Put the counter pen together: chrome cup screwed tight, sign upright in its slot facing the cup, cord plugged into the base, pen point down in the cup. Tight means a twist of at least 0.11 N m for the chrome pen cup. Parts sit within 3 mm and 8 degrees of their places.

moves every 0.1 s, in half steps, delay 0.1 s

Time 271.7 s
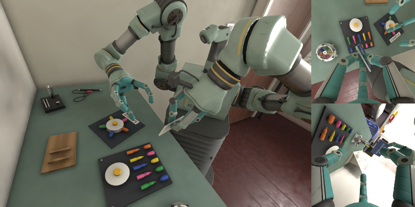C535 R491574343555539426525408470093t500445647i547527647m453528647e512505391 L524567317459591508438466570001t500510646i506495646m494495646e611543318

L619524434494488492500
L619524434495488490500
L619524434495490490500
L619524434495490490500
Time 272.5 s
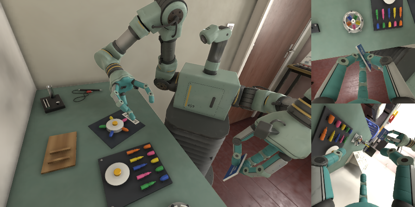C535 R491574343555539426526408470093t500445647i547527647m453528647e512505392 L561575294467594498427476564001t500510646i506496646m494495646e642548317

L577514458496492492500
L556510470
L533504484
hold
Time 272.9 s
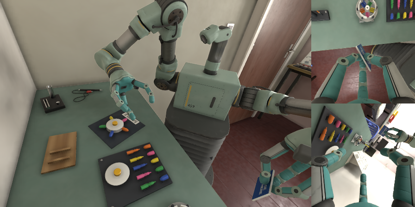C535 R491574343555539426526408470093t500445647i547527647m453528647e512505391 L572577288470595496424479562001t500510646i506496646m494495646e649549318

hold
hold
L499498502
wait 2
R499498502
L497498503
R497498503
hold
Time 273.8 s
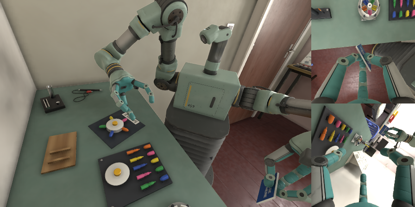C535 R491574343555539426526408470093t500445647i547527647m453528647e512505391 L573578288470595496424479562001t500510646i506496646m494495646e649549318

hold
R499498502
hold
L499498502
B500500499
B500501495
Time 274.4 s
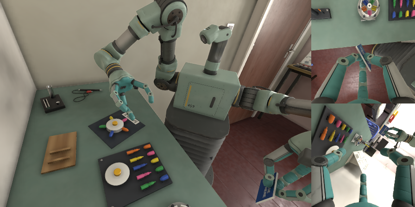C535 R490574343555539426526408470093t500445647i547527647m453528647e512505391 L572578288470595496424479562001t500510646i506496646m494495646e648549318

B500501489
B500502483
B500503477
B501504471
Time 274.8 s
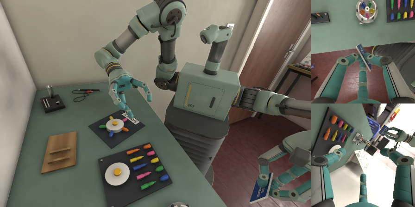C535 R488574347551539424524408469093t500445647i547527647m453528647e511505394 L567578288470595497427479565001t500510646i506496646m494495646e645549315

B501505465
B501505460
B501506454
B501506449
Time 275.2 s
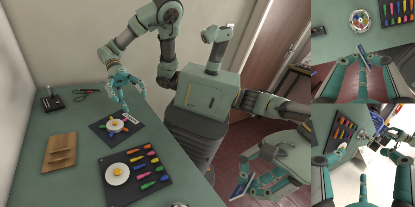C535 R482574356543539419521408466093t500445647i547527647m453528647e510505400 L554578288470595500435479573001t500510646i506496646m494495646e634549307

B501507444
B501508439
B501509434
B502509430
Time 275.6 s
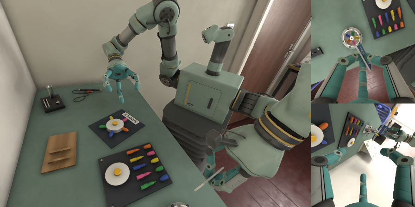C535 R473574373526539412514408463093t500445647i547527647m453528647e510505410 L531578293471595506450479584001t500510646i506496646m494495646e616549297

B502509427
B502510423
B502510420
B502510417
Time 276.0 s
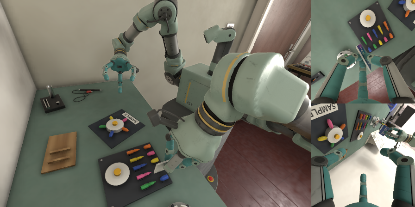C535 R468574391509539409507408461093t500445647i547527647m453528647e511505422 L510578302473595512467479592001t500510646i506496646m494495646e591549289

B502511415
B502511412
B502512410
B502511409
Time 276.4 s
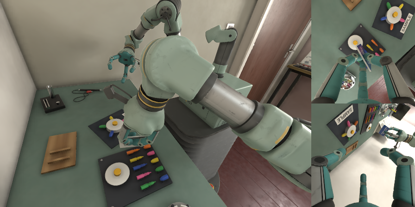C535 R467574419484539410496408461093t500445647i547527647m453528647e516505435 L483578322477595519493479598001t500510646i506496646m494496646e561549287

B502512408
B502512408
B502512408
B503511408
